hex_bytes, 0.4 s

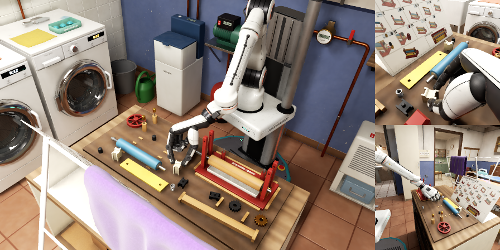R -13 854 816, -16 82 -55, -96 0 27, 9, tips 21 45 176, 22 88 178, 9 62 105, -14 57 94, -31 56 85. Base. Camera 909, 2 64 77, 100 -2 0

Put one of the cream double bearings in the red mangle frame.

800800800800800800FFF8098AF7D281C7547D28017FF7AB8018007B680C8117BC800800800
